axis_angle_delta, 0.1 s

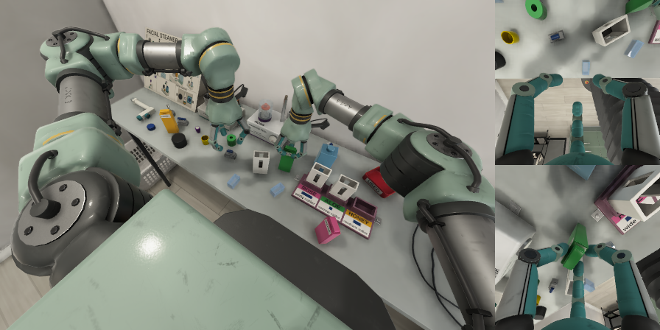R 509 163 111, 0 0 -100, -98 -22 0, 26, tips 0 -23 146, 16 11 144, -16 11 144. L 366 319 199, 0 0 -100, 50 -86 0, 54, tips 0 35 147, 30 -17 147, -31 -18 147. Base. Camera 86 46 600, 48 34 -81, 58 -82 0

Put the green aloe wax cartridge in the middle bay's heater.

right position: 0.0 -0.1 3.6; rotation: -0.07 0.08 -0.99 1.0; gripper: 1.1; thumb: 0.0 1.6 -0.7; index: -1.3 -0.9 -0.7; middle: 1.3 -0.9 -0.7
left position: 0.7 -0.6 -0.5; gripper: 5.5; index: 0.0 0.0 0.0; middle: 0.0 0.1 0.0
base: 0.0 0.0 0.0
